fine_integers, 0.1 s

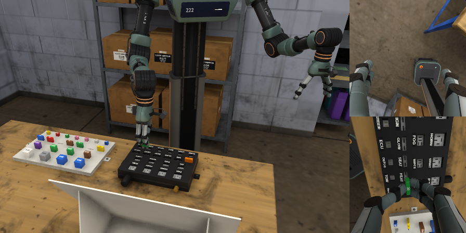R 522 -351 88, 8 -4 -100, 87 -48 9, 4, tips 0 -10 145, 12 11 146, -12 11 146. L 511 353 204, 0 0 -100, 0 -100 0, 126, tips 0 75 145, 12 -74 147, -12 -74 147. Base. Camera 1396 -466 678, -85 22 -48, 24 97 1
52157,-35143,8786,26351,15616,697,389,0,-1008,14512,1152,1085,14623,-1152,1096,14636,51094,35261,20375,-31414,6,28,12610,0,7515,14544,1152,-7409,14653,-1151,-7409,14653,0,0,0

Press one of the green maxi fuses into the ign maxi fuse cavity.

54721,-30615,8773,26341,15615,702,0,0,255,13905,1152,84,14214,-1151,141,14208,51118,35286,20347,-31424,4,17,12610,0,7515,14544,1151,-7410,14652,-1151,-7410,14652,-13,-11,0
